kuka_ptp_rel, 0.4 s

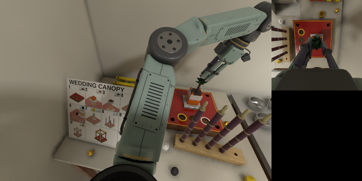R joints 25 119 99 63 70 112 31, 587 -446 1018, 14 30 -94, 90 -43 0, 26. Torso joints 612. Base. Head -14 44. Camera 235 -20 1345, 69 -18 -70, -25 -97 0

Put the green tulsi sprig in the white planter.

PTP_REL {A1 -0.36, A2 -0.60, A3 0.16, A4 1.04, A5 0.19, A6 -0.81, A7 -0.63}
GRIP(24.5)
